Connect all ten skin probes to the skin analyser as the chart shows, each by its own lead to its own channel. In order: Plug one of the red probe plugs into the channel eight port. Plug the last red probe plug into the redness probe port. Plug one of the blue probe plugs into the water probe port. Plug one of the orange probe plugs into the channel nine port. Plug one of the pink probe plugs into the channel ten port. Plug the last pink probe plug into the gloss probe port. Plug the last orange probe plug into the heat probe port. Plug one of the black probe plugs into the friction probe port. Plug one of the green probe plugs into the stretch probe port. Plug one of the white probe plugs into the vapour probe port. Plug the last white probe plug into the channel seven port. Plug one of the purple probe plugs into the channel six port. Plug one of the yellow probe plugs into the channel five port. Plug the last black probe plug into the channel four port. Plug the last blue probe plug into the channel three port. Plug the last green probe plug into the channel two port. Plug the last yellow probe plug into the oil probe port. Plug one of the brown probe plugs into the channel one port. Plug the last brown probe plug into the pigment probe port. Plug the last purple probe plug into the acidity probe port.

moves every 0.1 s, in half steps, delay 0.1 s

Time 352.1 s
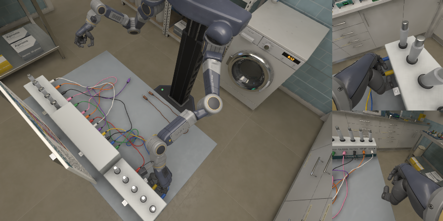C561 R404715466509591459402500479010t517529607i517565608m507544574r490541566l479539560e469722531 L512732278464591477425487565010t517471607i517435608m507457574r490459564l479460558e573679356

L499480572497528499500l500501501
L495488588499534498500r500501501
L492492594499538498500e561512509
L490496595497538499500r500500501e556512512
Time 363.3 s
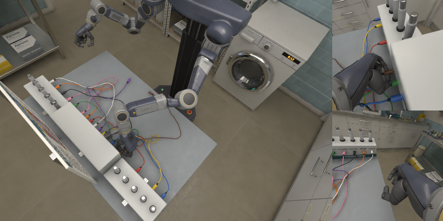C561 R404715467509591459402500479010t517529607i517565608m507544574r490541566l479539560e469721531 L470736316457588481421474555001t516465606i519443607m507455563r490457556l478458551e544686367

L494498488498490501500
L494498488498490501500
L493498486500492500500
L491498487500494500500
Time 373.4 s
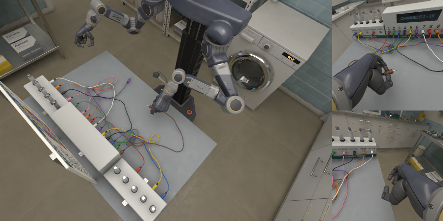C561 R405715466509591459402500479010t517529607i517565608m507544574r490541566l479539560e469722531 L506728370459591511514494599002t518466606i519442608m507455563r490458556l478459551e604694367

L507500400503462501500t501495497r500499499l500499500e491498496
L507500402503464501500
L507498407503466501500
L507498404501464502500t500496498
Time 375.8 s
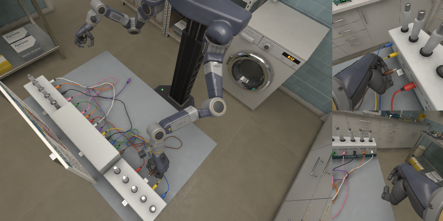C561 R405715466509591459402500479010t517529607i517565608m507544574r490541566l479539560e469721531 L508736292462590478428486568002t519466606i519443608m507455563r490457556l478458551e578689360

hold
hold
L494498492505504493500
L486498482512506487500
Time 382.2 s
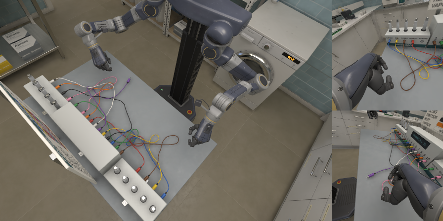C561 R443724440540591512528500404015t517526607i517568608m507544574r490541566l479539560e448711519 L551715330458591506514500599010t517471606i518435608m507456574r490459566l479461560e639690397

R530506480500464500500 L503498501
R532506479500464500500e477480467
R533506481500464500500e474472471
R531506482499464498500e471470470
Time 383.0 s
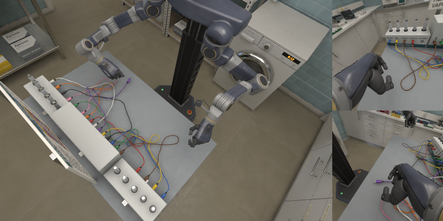C561 R457727431527591533577500436015t517526607i517568608m507544574r490541566l479539560e437701501 L551715330458591506514500599010t517471606i518435608m507456574r490459566l479461560e639689397

R531508482500464500500e486472451
R531510482500466500500e490474449
R528510484500468500500e492472453
R520506487499476498500e495478464
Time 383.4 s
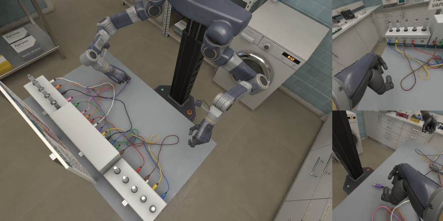C561 R463729427518591538590500456015t517526607i517568608m507544574r490541566l479539560e435696492 L551715330458591506514500599010t517471606i518435608m507456574r490459566l479461560e639689397

R512502494499486498500
R506500499498494501500
hold
R500500504500500500500
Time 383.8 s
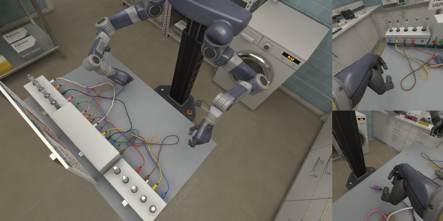C561 R465730425515591539594500465015t517526607i517568608m507544574r490541566l479539560e434693487 L551715330458591506514500599010t517471606i518435608m507456574r490459566l479461560e639689398

hold
hold
R501508506
R504520512
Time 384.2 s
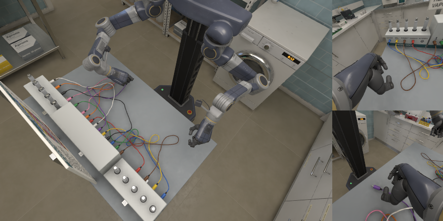C561 R465731426515591540594500465015t517526607i517568608m507544574r490541566l479539560e434694487 L551715330458591506514500599010t517471606i518435608m507456574r490459566l479461560e639689398

R507536523
R508550529500498500500
R507554528
R507550523
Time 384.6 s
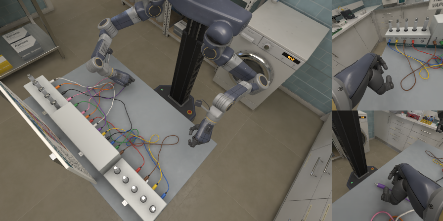C561 R467741431515590540594500466015t517526607i517568608m507544574r490541566l479539560e437699492 L551715330458591506514500599010t517471606i518435608m507456574r490459566l479461560e639689398

R504540516e506514512
R502532508e503506505
R499520503
R501512502
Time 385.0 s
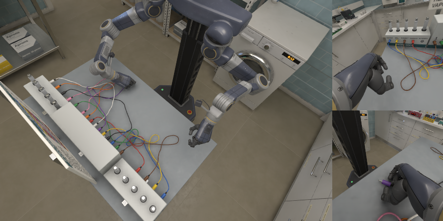C561 R467748433515590540594500466015t517526607i517568608m507544574r490541566l479539560e438702494 L551715330458591506514500599010t517471606i518435608m507456574r490459566l479461560e639689397

hold
hold
Rt500504500i500496500
Rt500505500i500495500
hold
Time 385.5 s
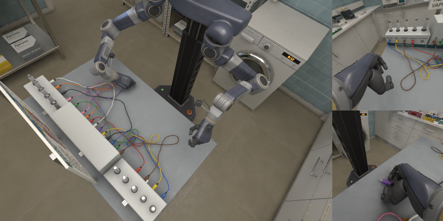C561 R467748433515591540594500466012t518528606i518566608m507544574r490541566l479539560e438702494 L551715330458591506514500599010t517471606i518435608m507456574r490459566l479461560e639689398

Ri500495500
R499502503i500495500
Rt499502500
Rt499503500i500495500
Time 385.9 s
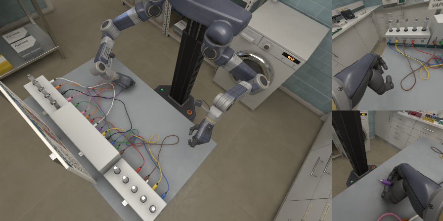C561 R467748433515591540594500466005t518532606i518559607m507544574r490541566l479539560e438702494 L551715330458591506514500599010t517471606i518435608m507456574r490459566l479461560e639689397

Rt499503500
Rt499500500i500499500
Rt500505497i501495497m500500498r500500498l500500498
Rt501510495i502491495m500500497r500500497l501500497
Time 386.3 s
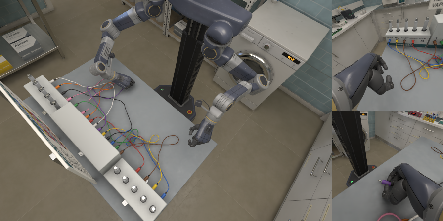C561 R467748433515591540594500466004t518532606i518558608m507544574r490541566l479539560e438702494 L551715330458591506514500599010t517471606i518435608m507456574r490459566l479461560e639689397

Rt501511494i502490494m500500497
Rt501511495i502489494m500500497r500500497l501501497
R499494503t501511495m500500497r500500497
R501484502i502489495m500500497l500500498
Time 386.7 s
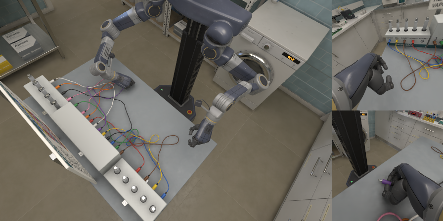C561 R467749433515591540594500466001t518534605i519557607m507544570r490541562l479540556e438702494 L551715330458591506514500599010t517471606i518435608m507456574r490459566l479461560e639689397

R500472496500506500500t501509496i502491496m500500497r500500497l500500498
R501464488500512500500t500505498i501494498m500500497l500500498
R503460479500522500500t500504498i501495498m500500497r500501497l500501498
R503458470500532500500m500500497l500501498
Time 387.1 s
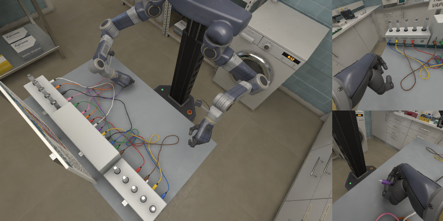C561 R467741430518591538590500457002t518534606i519558608m507544566r490541558l479540553e437701494 L551715330458591506514500599010t517471606i518435608m507456574r490459566l479461560e639689398

R502456465500536500500e494490505
R502456465500536500500m500501498r499501499l500501499e494490505
R502460465499536498500e496494504
R503464467499536498500
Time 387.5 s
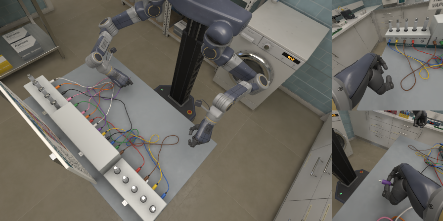C561 R468732421528590532575500434002t518534606i519558608m507545563r490542557l478541551e436699495 L551715330458591506514500599010t517471606i518435608m507456574r490459566l479461560e639689398

R502470465498536501500r500501499
R502480465498536501500
R502490465500536500500
R502496465500536500500
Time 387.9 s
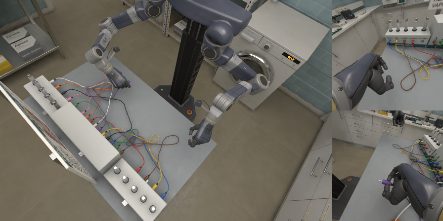C561 R469728413536590523555500416002t518534606i519558608m507545563r490543556l478541551e436700496 L551715330458591506514500599010t517471606i518435608m507456574r490459566l479461560e639689397

R503500467498534501500e503504505
R504500469498534501500
R503498467500534500500t501505498i501494496
R503500467500536500500t501504498
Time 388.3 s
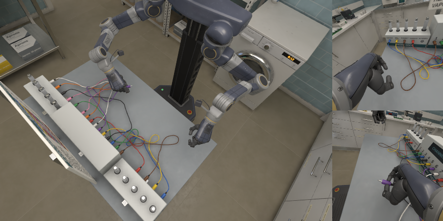C561 R470727404540591513531500405002t518534606i519558608m507545563r490543556l478541551e437701497 L551715330458591506514500599010t517471606i518435608m507456574r490459566l479461560e639689398

R504500464498536501500i501494497
R504500464498536501500t500505498i501494497
R504500469500534500500i501495497e499500494
R504500469500534500500e498498492
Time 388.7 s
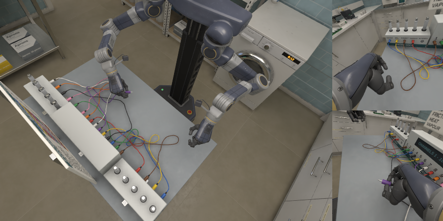C561 R471728396542591502505500400003t518534606i518558608m507545563r490543556l478541551e438702496 L551715330458591506514500599010t517471606i518435608m507456574r490459566l479461560e639689397

R503498467500536500500e500498487
R505498466500536500500
R503498467498536501500
R505500466498536501500
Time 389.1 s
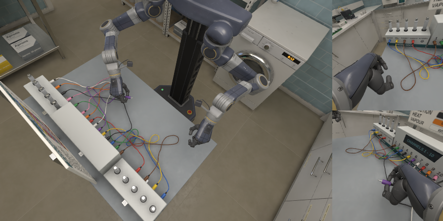C561 R471728387541591491478500403003t518534606i518558607m507545563r490543556l478541551e438702492 L551715330458591506514500599010t517471606i518435608m507456574r490459566l479461560e639689397

R505500466500536500500
R504498469500534500500
R504498469500534500500
R505498466498536501500e510500459
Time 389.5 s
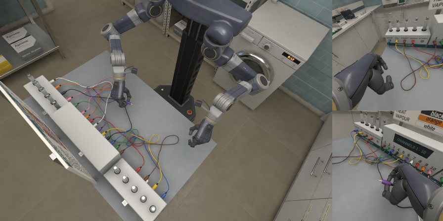C561 R472728380538591482456500410003t518534606i518558607m507545563r490543556l478541551e440703487 L551715330458591506514500599010t517471606i518435608m507456574r490459566l479461560e639689397

R504498464498538501500
R504498464500538500500
R506500468500534500500i501494497
R504498473498530501500t501505498
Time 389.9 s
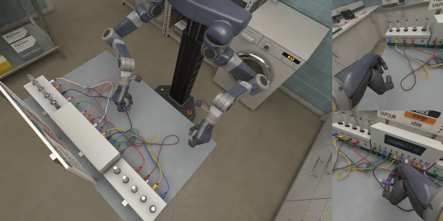C561 R473728371532591472433500426003t518534606i518558607m507545563r490543556l478541551e443703477 L551715330458591506514500599010t517471606i518435608m507456574r490459566l479461560e639689397

R503498480498524501500
R503498487500516500500i501495498
hold
hold
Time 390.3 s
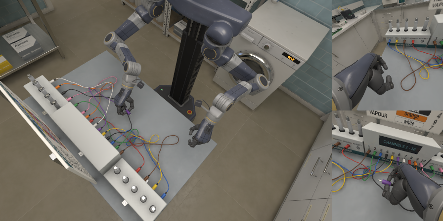C561 R473727367527591467422500437003t518534606i518558608m507545563r490543556l478541551e447703469 L551715330458591506514500599010t517471606i518435608m507456574r490459566l479461560e639689397

R499500503
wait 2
B501505500
B503514500
B505525499
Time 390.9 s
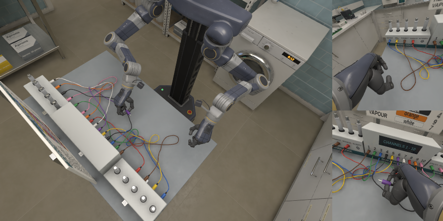C561 R474728366527590467423500437003t518534606i519558608m507545563r490543556l478541551e448703467 L552714329458591506514500599010t517471606i518435608m507456574r490459566l479461560e641689395

B506535499
B508543499
B509549499
B510555499
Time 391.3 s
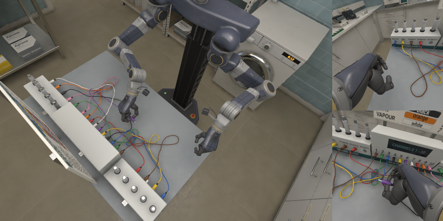C561 R484728353527591467422500437003t518534606i519558608m507545563r490543556l478541551e459703453 L561715316458591506514500599010t517471606i518435608m507456574r490459566l479461560e651689380

B511559499
B512560498
B512560498
B511558499
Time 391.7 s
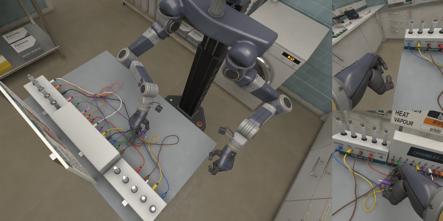C561 R497728335527591467422500437003t518534606i519558608m507545563r490543556l478541551e471703437 L575715297458591506515500599010t517471606i518435608m507456574r490459566l479461560e663689364

B510554499
B509549499
B508542499
B507534499
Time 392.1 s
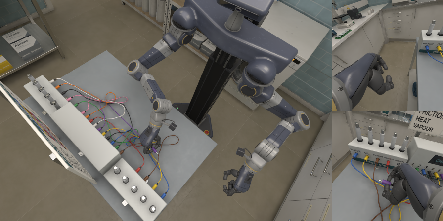C561 R512728313526591467422500437003t518534606i519558608m507545563r490543556l478541551e488703415 L590715275458591507515500599010t517471606i518435608m507456574r490459566l479461560e680689340

B505525499
B503515500
hold
hold
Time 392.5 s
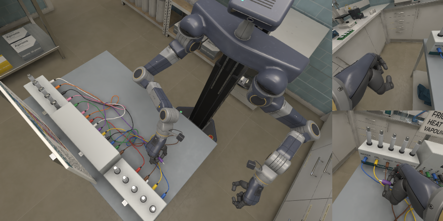C561 R517728305526591467422500438003t518534606i519558608m507545563r490543556l478541551e492703409 L595715267458591507515500599010t517471606i518435608m507456574r490459566l479461560e684689334

hold
hold
hold
hold
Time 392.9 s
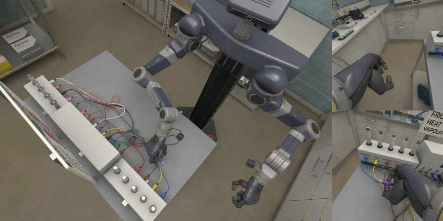C561 R517728306527591467422500438003t518534606i519558608m507545563r490543556l478541551e492703408 L595715268458591506515500599010t517471606i518435608m507456574r490459566l479461560e684689334

hold
hold
R496498504500506500500
R492498506500514500500
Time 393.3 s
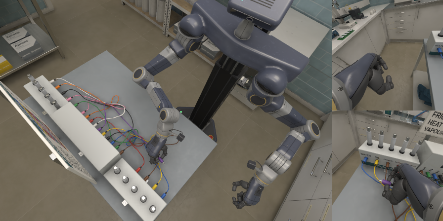C561 R517728305526591467422500438003t518534606i519558608m507545563r490543556l478541551e492703408 L595715268458591506515500599010t517471606i518435608m507456574r490459566l479461560e684689334

R486500507501522497500
R481500507501530497500
R478498509501534497500
R479498511501534497500
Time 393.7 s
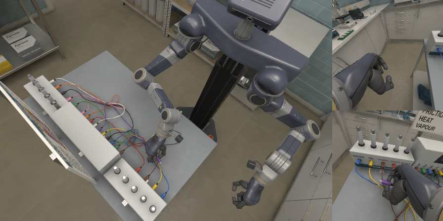C561 R514728306522590464413501451003t518534606i519558608m507545563r490543556l478541551e494704407 L595715268458591506515500599010t517471606i518435608m507456574r490459566l479461560e684689334

R479500511503534496500e506494481
R478500509503536496500
R478498509501536497500
R478498509501536497500
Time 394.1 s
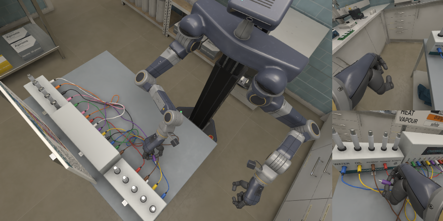C561 R508728308513590459402505479003t518534606i519558608m507545563r490543556l478541551e496704402 L595715268458591506515500599010t517471606i518435608m507456574r490459566l479461560e684690334

R476498510501536497500
R476498510501536497500
R480500510499534498500
R480500510499534498500e509490482
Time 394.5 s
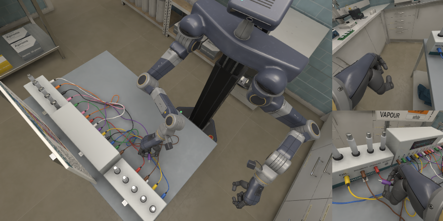C561 R504728309505590458400507503003t518534606i519558608m507545563r490543556l478541551e499703399 L595715268458591506515500599010t517471606i518435608m507456574r490459566l479461560e684690334

R478498509500534496500
R478498509500534496500
R478500509498536496500
R478498509499536498500
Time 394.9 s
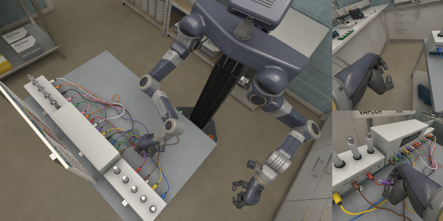C561 R499728311496590457405510528003t518534606i519558608m507545563r490543556l478541551e501702395 L595715268458591506515500599010t517471606i518435608m507456574r490459566l479461560e684689334

R478500509499536498500
R478506509498536496500
R479512508498534496500
R480518505497530499500
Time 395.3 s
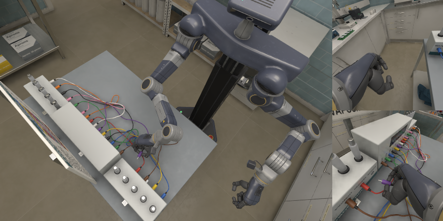C561 R493729312486590459418513556003t518534606i519558608m507545563r490543556l478541551e505700390 L595715268458591506515500599010t517471606i518435608m507456574r490459566l479461560e684689334

R483526502497522499500
R487528497499514498500e506496490
R493524495500506500500
R496516496
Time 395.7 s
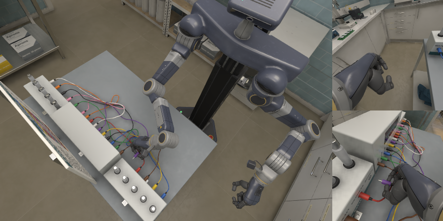C561 R489734312481590461427514567003t518534606i519558608m507545563r490543556l478541551e507700388 L595715268458591506515500599010t517471606i518435608m507456574r490459566l479461560e684690334

Rt502505498
hold
hold
hold
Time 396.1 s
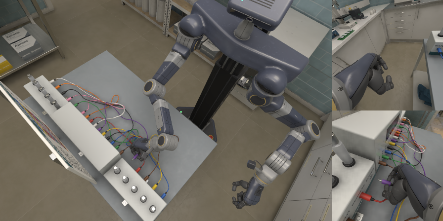C561 R489736311480590461427513567003t519534606i519558608m507545563r490543556l478541551e507700388 L595715268458591506515500599010t517471606i518435608m507456574r490459566l479461560e684690334

hold
R497498504
hold
hold
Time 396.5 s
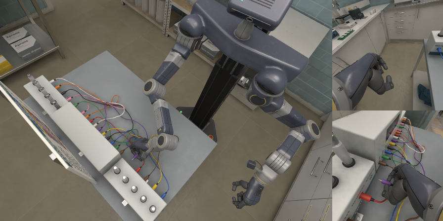C561 R488736311480590461427513567003t519534606i519558608m507545563r490543556l478541551e507700388 L595715268458591506515500599010t517471606i518435608m507456574r490459566l479461560e684690334

hold
R493500495504502494500
R484500486510502488500
R483498484
R487496487
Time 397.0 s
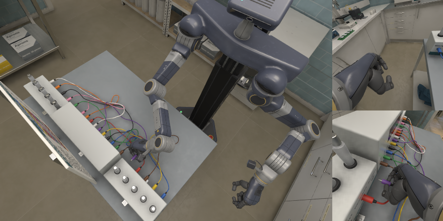C561 R487736310484592464428514568003t519534606i519558608m507545563r490543556l478541551e508697385 L595715268458591506515500599010t517471606i518435608m507456574r490459566l479461560e684690334

R488496490
R490498494
R493498495500502500500
R492498493500504500500i501494497
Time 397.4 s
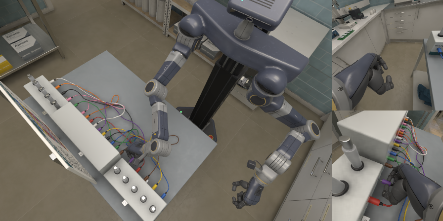C561 R484736307485592465429514569003t519534606i519558608m507545563r490543556l478541551e509694382 L595715268458591506515500599010t517471606i518435608m507456574r490459566l479461560e684690334

Rt501507497i501493496
Rt501508496i502492495
R496498502t501509496i502491495
Rt501510495i502489494
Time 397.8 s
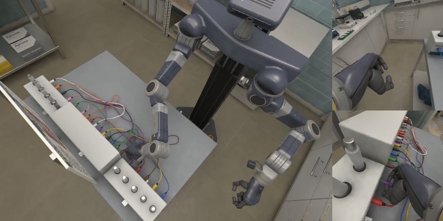C561 R484736306484593466430514570002t519534606i519558608m507545563r490543556l478541551e510693381 L595715268458591506515500599010t517471606i518435608m507456574r490459566l479461560e684690334

Rt501511495i502488493
hold
hold
hold
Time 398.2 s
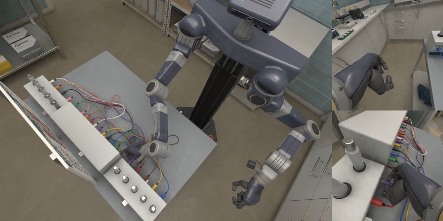C561 R483736306484593466430514570002t518534606i519558608m507545563r490543556l478541551e510693381 L595715268458591506515500599010t517471606i518435608m507456574r490459566l479461560e684690334

R501498502
R504498504
R510500515t502509496i501490494
R515498521t501505498i500493496l500501499
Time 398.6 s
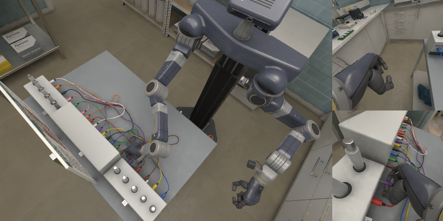C561 R484736306484592465430514570002t519534606i519557608m507545563r490543556l478541551e510693382 L595715268458591506515500599010t517471606i518435608m507456574r490459566l479461560e684690334

R519498524500498500500t501504498i500495497
R516498523
R514500518500498500500
R508500512
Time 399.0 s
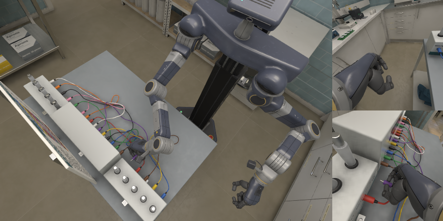C561 R488736310484592465429514569003t519534606i518557608m507545563r490543556l478542550e508698386 L595715268458591506515500599010t517471606i518435608m507456574r490459566l479461560e684690334

R504500507
hold
hold
R489498492499492498500
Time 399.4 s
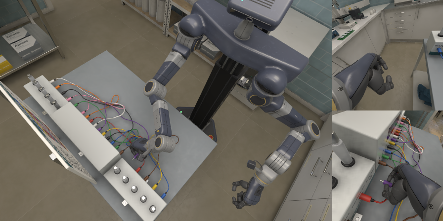C561 R489736311485592465429514569003t519534606i518557608m507545563r490543556l478542550e508699386 L595715268458591506515500599010t517471606i518435608m507456574r490459566l479461560e684690334

R479496481499486498500
R479496481500490500500
R484498486
R487498488
